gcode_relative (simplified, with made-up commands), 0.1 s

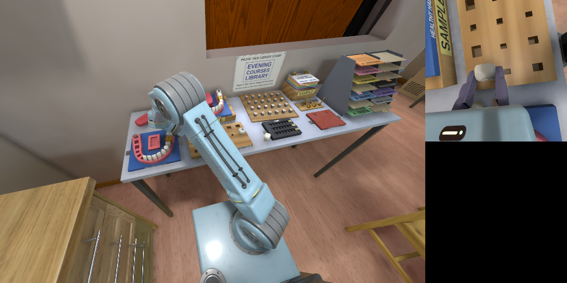R 524 147 974, -1 -69 -72, -100 -1 2, 33. Base. Head -14 51. Camera 14 166 1534, 61 -16 -78, -25 -97 0

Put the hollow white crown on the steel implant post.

G91 G1 X4.8 Y19.3 Z9.2 A6.0 B0.5 C0.1 S27.0
